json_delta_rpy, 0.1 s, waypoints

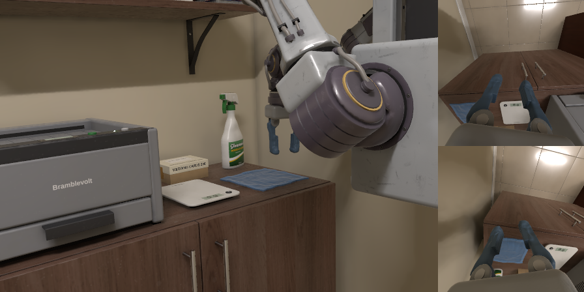R 426 -274 973, 3 0 -100, -43 90 -1, 26. L 356 3 982, 2 1 -100, 32 95 2, 30. Base. Camera -315 663 1152, 80 -58 -17, -59 -80 -5

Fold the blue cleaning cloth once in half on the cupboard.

{"right": {"position": {"x": 32.8, "y": 60.0, "z": -39.2}, "rotation": {"roll": -0.7, "pitch": -1.9, "yaw": 30.6}, "grip": 0.33}, "left": {"position": {"x": 46.4, "y": 7.5, "z": -42.4}, "rotation": {"roll": 1.1, "pitch": -1.8, "yaw": -22.8}, "grip": 0.33}}
